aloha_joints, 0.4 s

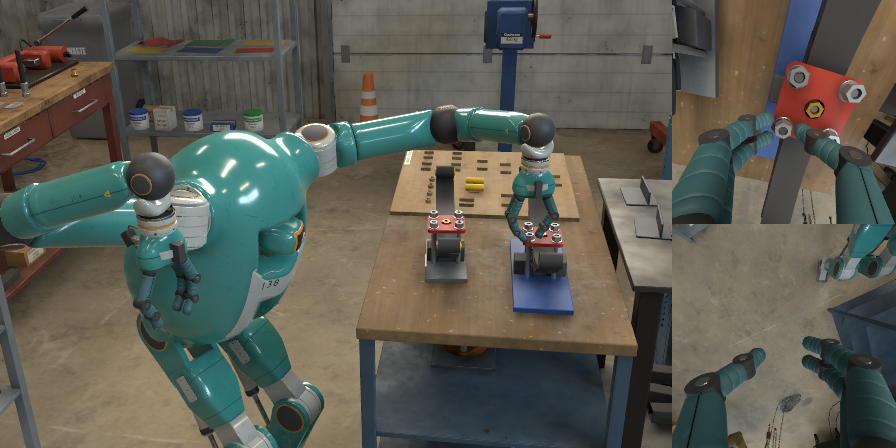R joints 115 136 -63 122 121 -108 -71, 267 -460 233, 0 0 -100, 0 100 0, 40, tips 0 -29 145, 12 28 146, -12 28 146. L joints 105 71 -61 77 -87 101 66, 591 321 125, 0 0 -100, 82 57 0, 22, tips 0 20 145, 12 -19 147, -12 -19 146. Torso joints 384. Base. Camera 1116 -1247 886, -50 76 -41, 84 54 -4
[1.836, 1.238, -1.059, 1.351, -1.515, 1.771, 1.160, 0.17, 0.000, 0.020, 0.145, 0.012, -0.019, 0.147, -0.012, -0.019, 0.146, 2.005, 2.369, -1.103, 2.133, 2.110, -1.879, -1.232, 0.32, 0.000, -0.029, 0.145, 0.012, 0.028, 0.146, -0.012, 0.028, 0.146, 0.384, 0.000, 0.000, 0.000]

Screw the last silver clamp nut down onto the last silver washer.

[1.860, 1.249, -1.095, 1.356, -1.496, 1.762, 2.108, 0.18, 0.000, 0.019, 0.145, 0.012, -0.019, 0.147, -0.012, -0.019, 0.146, 2.007, 2.369, -1.098, 2.130, 2.112, -1.884, -1.231, 0.32, 0.000, -0.029, 0.145, 0.012, 0.028, 0.146, -0.012, 0.027, 0.146, 0.383, 0.000, 0.000, 0.000]
